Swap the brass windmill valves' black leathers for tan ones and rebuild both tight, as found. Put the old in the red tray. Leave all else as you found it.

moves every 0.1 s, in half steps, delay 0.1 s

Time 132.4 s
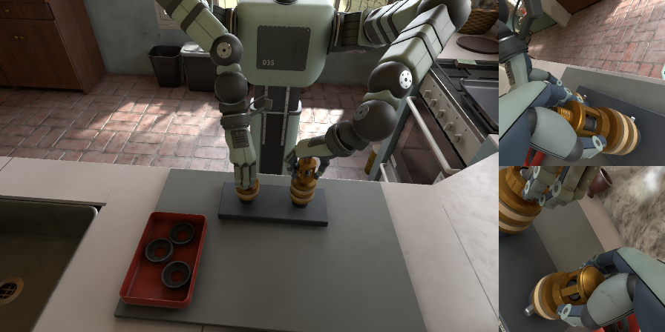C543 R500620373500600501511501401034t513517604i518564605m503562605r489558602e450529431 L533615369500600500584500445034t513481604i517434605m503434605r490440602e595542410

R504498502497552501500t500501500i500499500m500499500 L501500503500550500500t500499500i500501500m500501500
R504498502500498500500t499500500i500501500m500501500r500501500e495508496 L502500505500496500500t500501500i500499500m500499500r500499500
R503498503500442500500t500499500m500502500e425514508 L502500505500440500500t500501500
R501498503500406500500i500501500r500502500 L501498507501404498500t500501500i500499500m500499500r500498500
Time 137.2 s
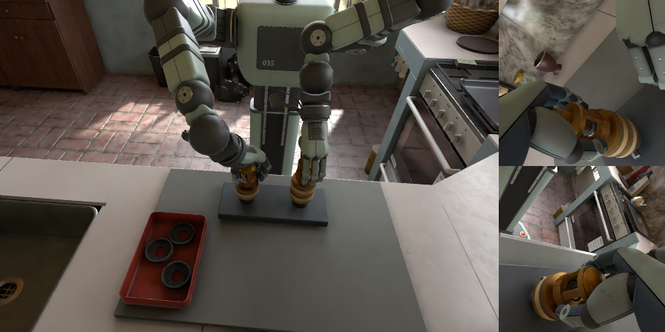C543 R500620372500600500576500565037t513515605i518567606m503564606r489561602e459544418 L532615370500600500498500600039t513485605i518431605m503435605r490438602e587535413

Rt501516496i500488498m500496498 Lt501485497i500510499m500504499
Rt500513497i500491499m500497499 L501500503t501487497i500507499
Rt500511498i500492499 Lt501487497i500508499m500507499r500501500
R500498506 Lt501486497m500508499r500502500
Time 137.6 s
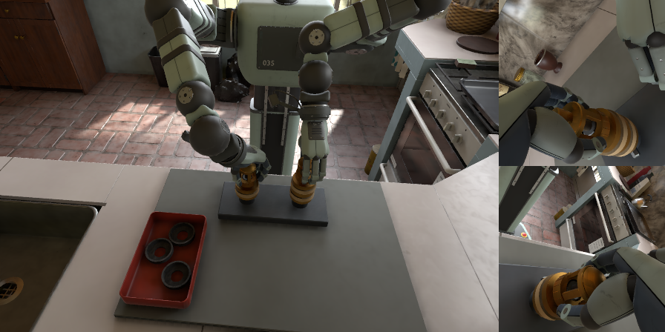C543 R500620372500600500576500565035t513517604i518565605m503564605r489560602e460545418 L532615370500600500498500600035t513482604i518434605m503434605r490439602e586534413

Li499509499
Rt501512498
Rt502514497i499491498m501496499 Lt501485497
Rt502516496i499489498
R500498504500502500500 L501498503500502500500t501484496
R500498504500532500500m500496499 L501500503500532500500
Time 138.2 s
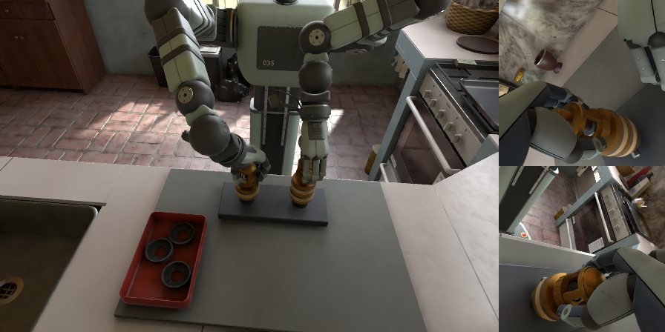C543 R500620372500600500576500565035t512516604i517565605m503564605r489560602e460545418 L532615370500600500498500600035t513483604i517435605m503435606r490441602e586534413

R500496506500574500500 L503500503500574500500
R500496506500602500500 L505498504500600500500
R501496507500610500500t505516497 L505498504500610500500
R501496507500612500500e425488545 L505498504500612500500e584552507
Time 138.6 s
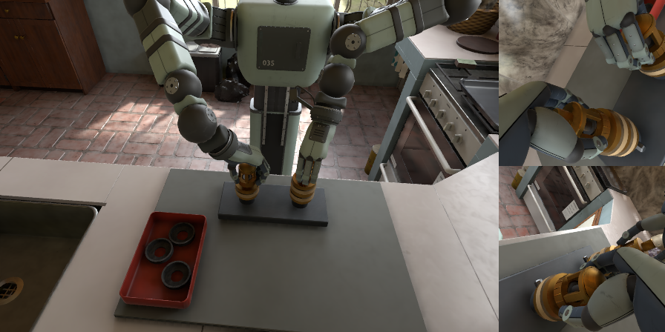C543 R500620373500600500599500517035t510517604i517565605m503564605r489560602e449541423 L532615370501600500548499588034t514482604i517434605m503436606r490441602e601538414

R501496507499614502500 L506498502499614502500
R501496507499616502500 L504498502501616503500t498485497m501507498
R501496507498616499500 L504498502501618503500
R502498505498614499500e528474501 L504498502500616500500
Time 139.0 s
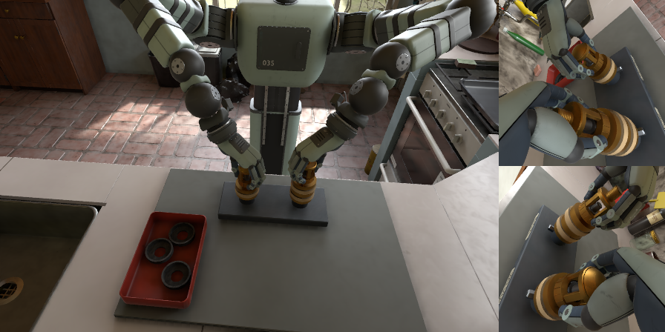C543 R500620373500600501580501440035t511517604i517565605m503564605r489560602e437538431 L533615370500600500597500525034t514482604i517434605m503435606r490441602e612545415

R500498504498612499500 L504500500500614500500
R500498504499612502500t506515497m500495499 L503500499500612500500
R503498503499612502500 L503502499500610500500
R504498502497596501500t502509498i500493499m500497499 L503500499500592500500t499491498i500506499m500505499
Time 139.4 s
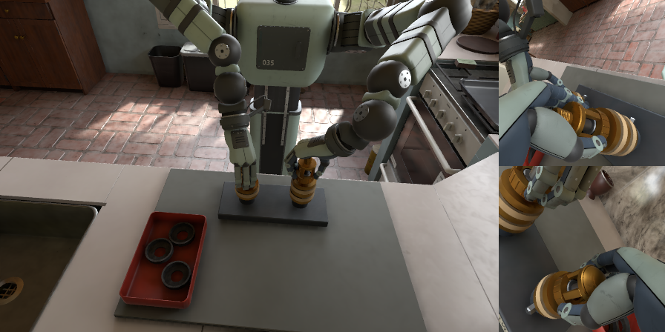C543 R500621373500600501513501401035t513518604i518566605m503564605r489560602e448531430 L533615369500600500585500447034t514481604i517434605m503435606r490441602e597544409

R502498501497556501500t499501500i500499500m501500500 L502500501500554500500t500499500i500501500m500501500
R502498501498504499500t498500500i500501500m500501500r500501500 L501500503501502498500t500501500i500499500m501500500r500499500
R501498503500446500500t499500500m500502500 L500500504501446498500t500501500m500499500
R501498503500408500500t499500500i500501500r500502500e389524517 L500498504500408500500t500501500i500499500r500498500
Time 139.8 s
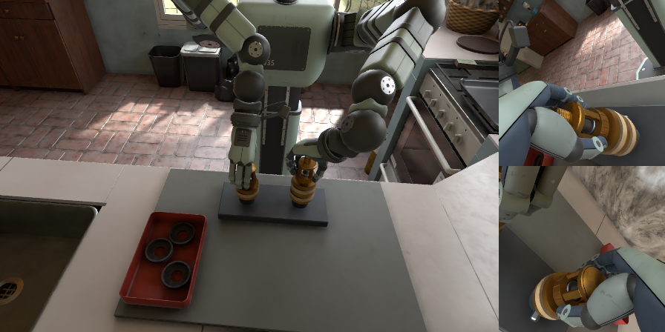C543 R500621373500600500487500401038t512516605i518567605m503565605r489560602e463528428 L533615369500600500569500427037t513483605i518432605m503433606r490440602e583543408

R498498504500394500500t500499500i500501500m500502500r500502500 L502496505500392500500i500499500m500499500r500498500
R499498502500390500500t500497500i500503500m500503500r500504500 L500496506500388500500t501503500i500497500m500497500r500496500e607524523
R499496502500386500500i500502500r500503500 L500496506500388500500i500497500
R500498500499384497500 L500496504498386499500t500503500
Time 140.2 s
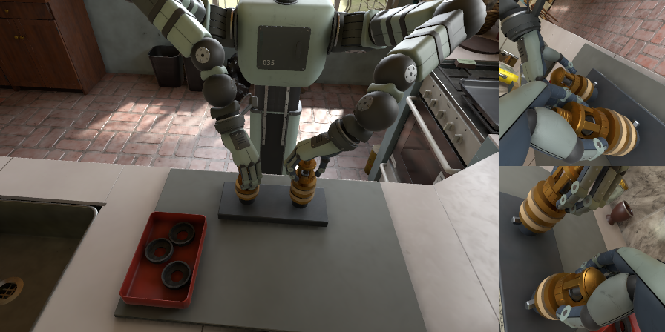C543 R500620373499600500559501419042t512514605i518569605m503568605r489563603e441534432 L533615370500600500600500496041t514485605i518430605m503431606r489437602e605546411

R500498500499384497500t500497500i500499500m501500500r500504500 L498498504498384499500t499504500i500501500m500501500r500496500
R500500500501384498500m500499500 L495498502499384502500t499503500i500502500m500502500r500496500e490484502
R500500500500386500500i500498500 L496500500499386502500i500503500
R500500500500388500500t501503500r500497500 L497500501500388500500t499498500i500501500m500502499r500502500
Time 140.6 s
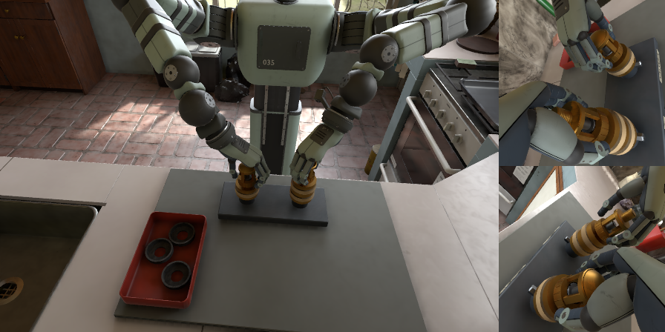C543 R500620373500600500599500489045t512511605i518569605m503568605r489567602e440539428 L533615371500600500571500570045t513488605i518430605m503431606r489433602e612544415

R499500502500390500500t501505500i500495500m500496500r500495500 L496500500500390500500t499495500i500504500m500505499r500505500e388460484
R498500504502394501500t501505500i500495500m500495500r500495500 L495498502498394499500i500501500m500506500
R500498504502428501500t500505500i500495500r500496500 L497498501498428499500t500495500r500504500e399470499
R500498504500470500500i500500499m500496500 L499498502498468499500t500499500i500501500m501500500
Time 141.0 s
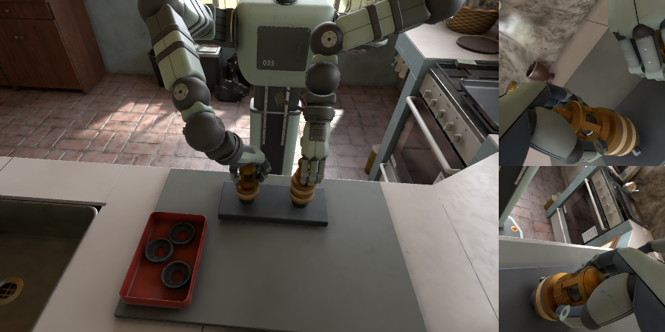C543 R500620372500600500579500561037t513515605i518565605m503564605r489563603e456544419 L532615370500600500504500600038t512485605i518433605m503435606r489437602e592536412

Rt500505499i500496499m501500500r500497500 Lt501492499i500506500m501502499r500502500
R500498504500504500500t501511498i500492499m501498500 L500498504500502500500t501485497i500509499m500503499
R500498504502540501500t502517496i500489499m501496499 L501498503501538498500t501484496i500510498m500505498
R500498504500582500500 L503498503501582498500t501489498i500508499m500506499
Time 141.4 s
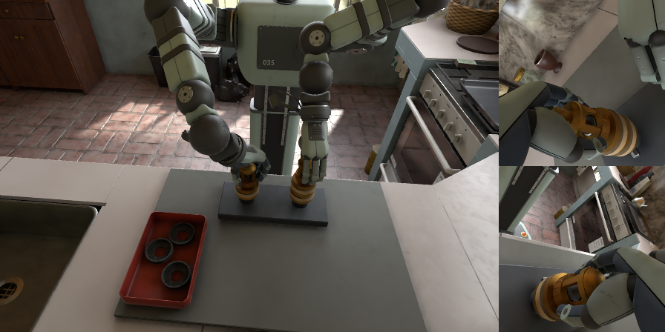C543 R500620372500600500578500563035t512516605i518564605m504564605r489560603e459544418 L532615370500600500501500600035t513482604i518434605m503435605r490439602e586534413

R500498506500604500500t502517496i499489498m500494498r500498500e410486540 L505496504500606500500t500488498r500502500
R501496507500610500500t503517496 L505496504499612502500t500486497i499509499m500506499
R501496507500612500500t504517496 L504496502499614502500t500484496i499511498m500507498
R501496507500614500500 L504496502499616502500m500508498
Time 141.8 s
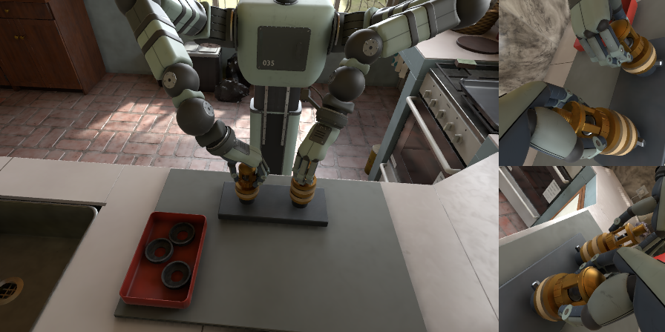C543 R500620373500600500600500494034t511517604i518564605m503563605r489558602e443541426 L533615370501600500567499574034t513482604i518434605m503435606r490441602e606540415

R501498507500616500500e473486528 L504496502499618502500
R500498504499616502500 L504496500499618502500
R500498504497616501500 L503498499499616502500
R502498505497614501500 L503498499502614501500
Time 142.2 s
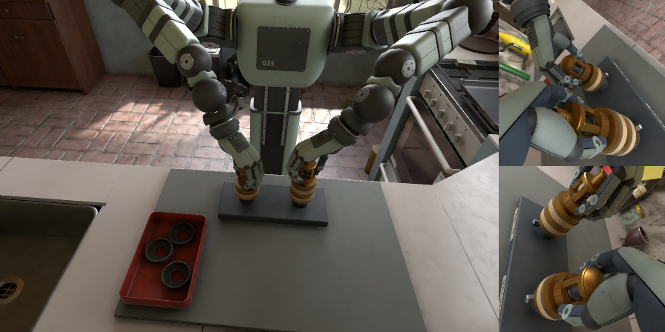C543 R500621373500600501564501423034t512518604i518565605m503563605r489558602e437537432 L533615370500600500600500501034t514481604i518434605m502435605r490441602e609545414

R500498504497612501500e600468472 L503498499500612500500
R501500503500610500500 L501500498500610500500
R501498503497588501500t502508499i500494500m500497500 L502500501500586500500t499493498i500506499m501504499
R501498503497546501500t499500500i499500500m500501500 L502498501500544500500t500501500i500501500m500501500
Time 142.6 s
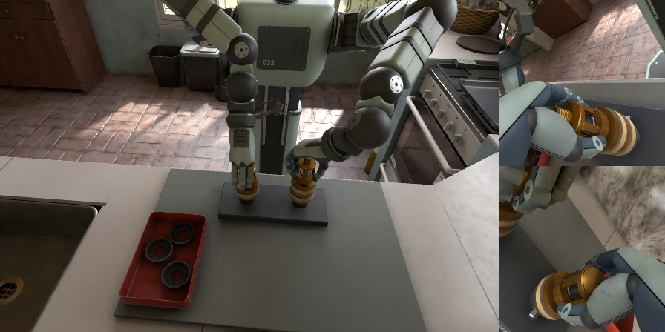C543 R500621373501600501490501400034t513517604i518565605m503563605r489558602e455530428 L533615369500600500571500429034t514481604i518434605m502435605r490441602e588543408

R501498503499490502500t499500500i500501500r500501500 L501498503500490500500i500499500m500499500r500499500
R501498503502436501500t499500500m500501500 L500498504500436500500t500501500
R501498503500404500500t500499500i500501500m500501500r500502500e400510526 L502498505500402500500i500499500m500499500r500498500
R500498504501392498500i500501500m500501500r500502500 L502496505500390500500t500501500m500499500r500498500
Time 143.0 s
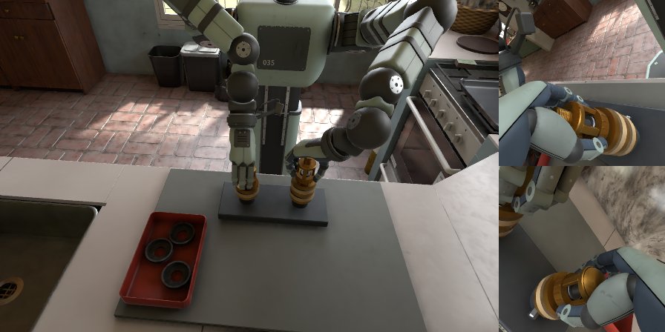C543 R500621373500600501508501400038t512516605i518567605m503565605r489558603e456530428 L533615369500600500582500443038t513483604i518432605m502433606r490440602e588543408

R501496503501388498500t500497500i500503500m500504500r500504500 L501496507500388500500t500503500i500497500m500497500r500496500e602518525
R499498502501386498500 L500496506500386500500
R500498500498384499500i500501500 L498498504500386500500
R500500500498384499500t500498500i500499500m501500500r500503500 L497498503500386500500r500499500
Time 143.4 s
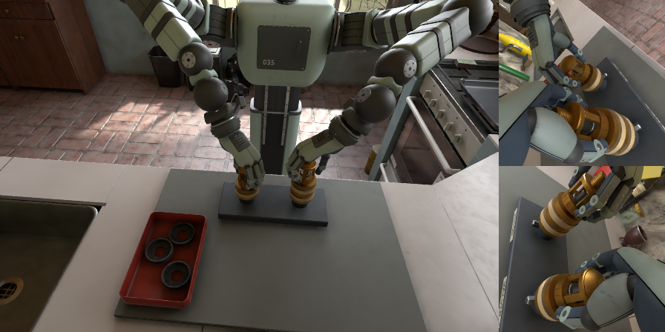C543 R500620373500600501577500436043t512513605i518569605m503569605r489562603e439535432 L533615370500600500598500520043t513486604i518430605m502430606r490437602e610545414

R500500500501384498500t500498500i500498500m500499500r500506500 L497498503498386499500t500503500i500501500m500501500r500496500e482480501
R497500501501386498500 L497500503498386499500i500502500m501502500r500496500
R499500502500390500500t500504500i500498500m500498500r500496500 L496500500500388500500t500497500m501503500r500503500
R499500502500390500500t500505500i500495500m500495500r500495500 L496498500500390500500t500495500i500505500m501506500
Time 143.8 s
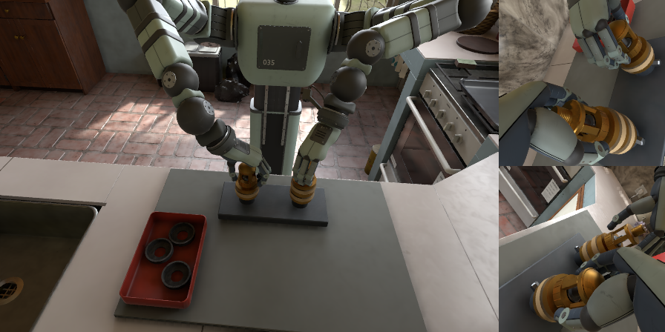C543 R500620373501600500599499513044t512511605i518568605m503568605r489567603e444540426 L533615370500600501552499585044t513488604i518431605m503431606r489433602e607541415

R501500503502400501500t500505500i500495500r500495500 L496498500498398499500i500505500
R501498503502438501500t500504500i500498500m500495500r500498499 L497498501498436499500t500496500i500505500m500506500r500503500
R500498504500476500500t500502500i500499500m500501500r500498499 L498498504498474499500t500501500i499500500m500501499
Rt500509498i500496499m500499499 Lt501493499i500503500m500502499r500502500
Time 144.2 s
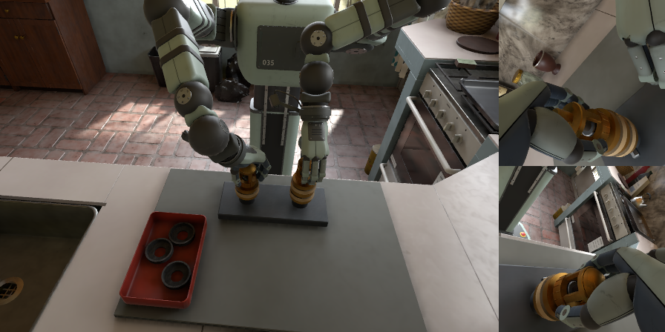C543 R500620372500600500577500564037t513515605i518565605m503564605r489562602e459544418 L532615370500600500500500600037t512485604i518435605m504435606r490438602e586534413

R502498505500510500500t500512497i500493499m500497499r500499500 L503500503500508500500t501488498i500505499m500504499e510510496
R502498505500548500500t500509498i500495499m500498499 L503500503501548498500t501488498i500506499e564518498
R502498505500588500500t501512498i499494499m500497500 L505498504501588498500t501488498i499507499m500506499r500501500
R502496505499606502500t502512498 L505498504500606500500t500487497i499507499
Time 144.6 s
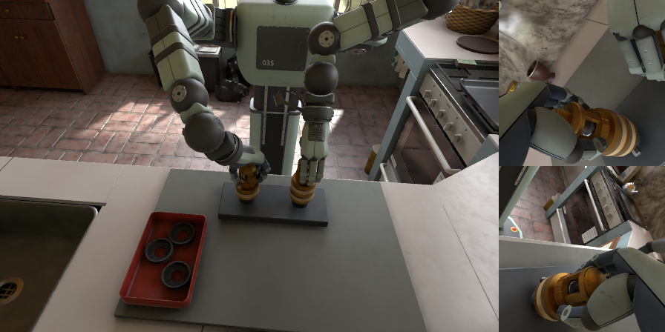C543 R500621373501600500588499547036t511516604i518565605m503564605r489560602e456543419 L532615370501600500519500598035t513483604i518435605m503435606r490440602e590535413

R502496505500610500500t503514497i499493499 L506498502499610502500t500484497i500509499m500507499
R502496505500612500500t503516497i500492499m500496499e435486542 L506498502501614503500t500484496i500510498m501507498e572550504
R502496505500614500500t503517497i500491499 L504498500499616502500
R500498504499614502500 L504498500499618502500t499485496
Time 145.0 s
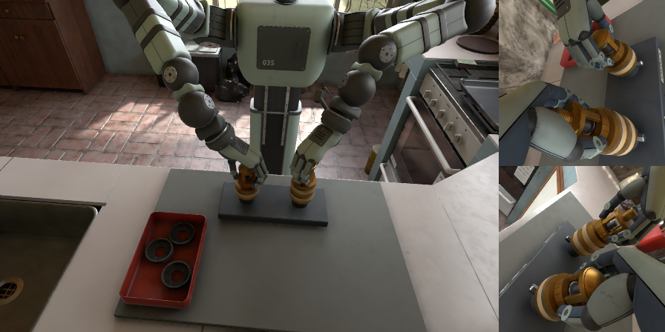C543 R500621373500600500595500469035t511516604i518565605m503564605r489560602e440539428 L533615370501600500583499556034t514482604i518435605m503435606r490441602e611543415

R500498504497614501500t504518496i499490499m501494499r500499500 L504498500499618502500
R501498503497614501500i499489498 L503498499502616501500
R501500503500612500500 L503498499502612501500
R502500501500610500500e606472475 L501500498500610500500
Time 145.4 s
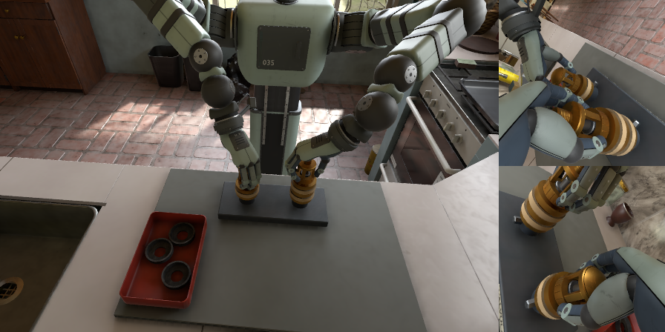C543 R500621373500600500543500410035t513517604i518566605m503564605r489559602e442533432 L533615370500600500597500476034t514482604i518435605m504435606r490441602e605545412

R502500501499608502500t501515497i499489499m500494499 L501500498500608500500t499487497i499510499
R502500501497580501500t500507499i500495500m500498500 L500500500500578500500t500494499i500504500m500503500
R500500500499540502500t499500500i500501500m500501500 L500500500500538500500t501500500i501500500m500501500
Rr500501500 L501500503t500501500i500499500m500499500r500499500
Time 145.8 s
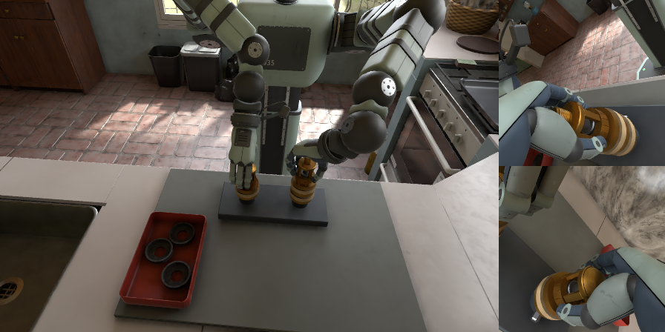C543 R500621373500600499480500402036t513516605i518565606m503564606r489559602e463528428 L533615369499600500563501423035t513482604i518434605m503434606r490441602e583543408

R499500502t501500500i500502500m500502500r500502500 Lt500501500
Rt501500500 Lt500501500i500499500m500499500r500498500
Rt500499500i500502500m500503500r500503500 Lt500502500i500498500m500498500r500497500
Rt500498500i500503500m500503500r500503500 Lt500503500i500497500m500497500r500497500
Ri500502500m500502500 Li500498500
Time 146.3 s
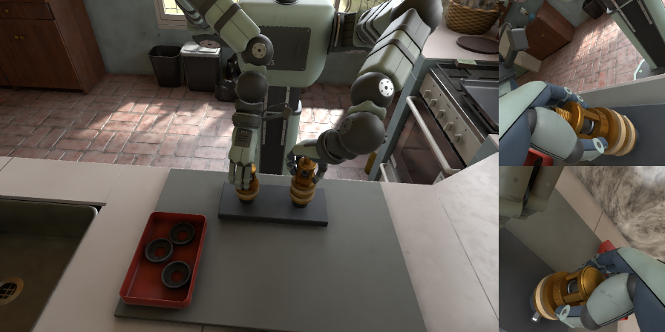C543 R500621373500600500478500402040t513514605i518567606m503566605r489561602e465528428 L533616369500600500562500422039t514484604i518432605m503432606r490439602e581543407

Ri499500500 Lt500504500i499500500m500500499r500497500
R499500502i500498500 Li500502500m500502500r500495500
Rt500498500r500504500 Lt499502500m500502500r500495500
Ri500499500
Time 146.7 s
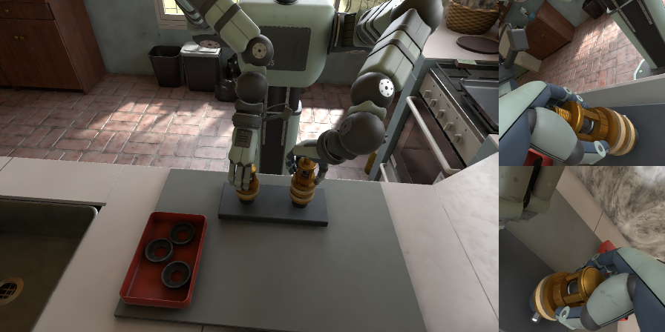C543 R500621373500600500478500402043t513513605i518568606m503568605r489564602e465528428 L533616369500600500562500422044t513488604i518431605m503431605r489434602e581543407

hold
Rr500502500 Lt500501500
R501498503500488500500 L499498502500486500500
R501498503500448500500 L500498504500448500500
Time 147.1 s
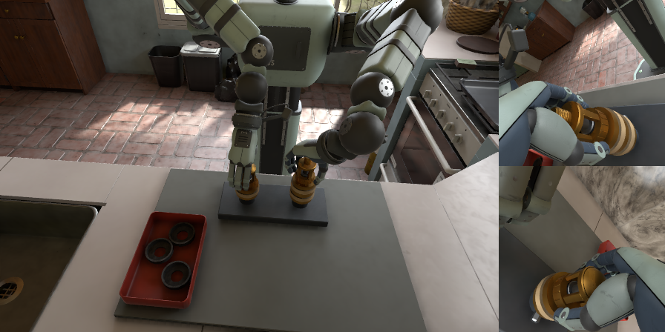C543 R500621373500600500479500402044t513511605i518568606m503568605r489568602e465528427 L533616369500600500563500422044t513489604i518432605m503432606r489432602e581543407

R501498503500410500500 L501498507500410500500
R498496504501392498500 L501496507498394499500e620518518
R499496502501390498500 L500494504498390499500i499501500
R500496500499388497500e423546507 L498496504500388500500
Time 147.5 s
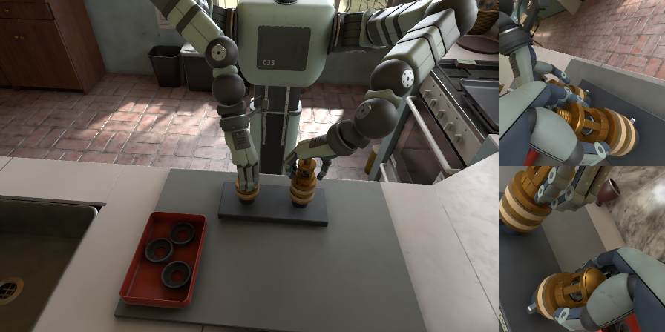C543 R500621373499600501540501408044t513511605i518568606m503568605r489568602e448530431 L533615370500600500597500474044t513489604i518432605m503432606r489432602e600544410

R500498500499384497500 L498498504500386500500
R500498500499384497500 L499498502500384500500
R500498500500384500500 L497498501499384502500
R500500500500386500500 L497500501499386502500e457472493
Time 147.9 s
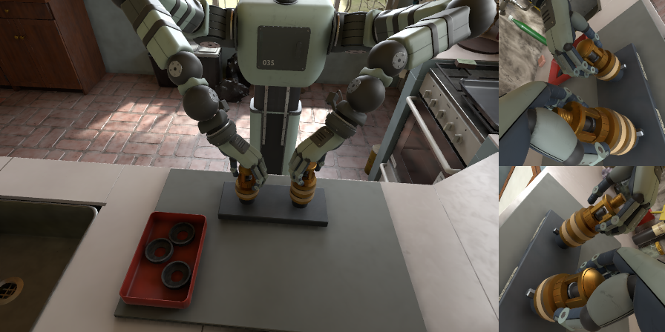C543 R500621373500600500594500467044t513511605i518568606m503568605r489568602e438538430 L533615370501600501585499553044t513489604i518432605m503432606r489432602e612545415

R500500500501388498500t500502500i500498500m500498500r500499500 L499500502500388500500t500499500i501500500m500502500r500501500
R499500502501390498500t500505500i500495500m500495500r500495500 L497500501500390500500t500495500i500499500m500505500r500505500
R499500502500392500500i500495500m500495500 L496498500498392499500m500506500e370468485
R500500504500424500500t500505500i500494500m500495500r500495500 L495498502498424499500t500495500m500500499r500505500
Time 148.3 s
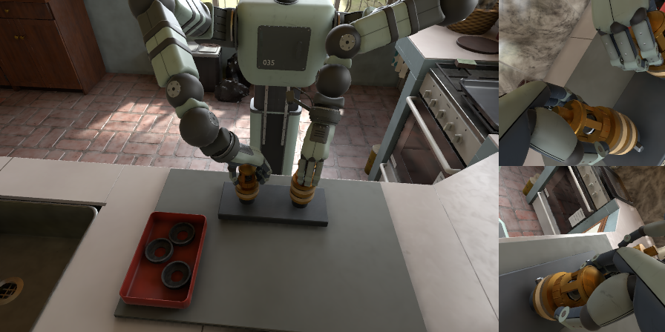C543 R500621372501600500589500545039t513514605i518566606m503565605r489566602e451542421 L532615370500600501522499598041t513487604i518431605m503434606r489434602e599538413

R500500504502466501500t500502499i500497499m500499499r500495500 L497498503498466499500t500496500r500504500
Rt500508498i500494499m500498499 L500498504500490500500i500503500m500503499
R498498504499502502500t501515497i500491498m500497499r500497500 L500500504500500500500t501491499i500506500m500506500e494492504
R498498504500536500500t501517496i500490498m500496499 L499500502500536500500t501485497i500509499m500507499e535492510
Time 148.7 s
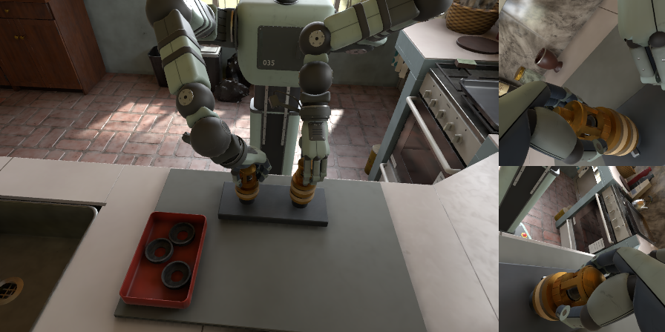C543 R500621372500600500576500565036t513515604i517565605m503563605r489560602e460545417 L532615370500600500497500600037t512484604i517432605m503435605r490439602e586535412

R498498506500578500500t501512498i500491499r500499500 L501500503501578498500t501487497i500507499
R500496506500604500500r500499500 L502498505500604500500t501484497i500507499m501507499r500502500
R501496507500610500500t504513498i499490499 L503498503499610502500
R501498507500614500500t505515497i499490498m501496499e428486544 L503498503499612502500i500508499
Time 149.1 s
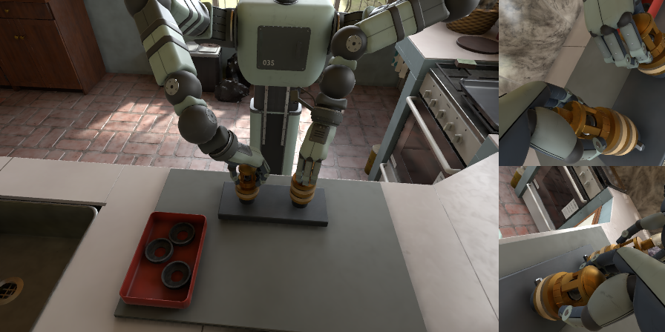C543 R500621372500600500599500516034t510516604i518564605m503563605r489559602e449541422 L533615370500600500550500587034t513482604i518434605m503436605r489440602e600536415

R500498506500616500500t505517496i499490498 L503498503500614500500t500489497i500507499
R500498506500616500500 L501498503500618500500
R501498507500616500500t506517496 L501498503500618500500t500487497m501508498
R501498507497614501500m500496499 L503498503499616502500t501485497i499508499m501508498
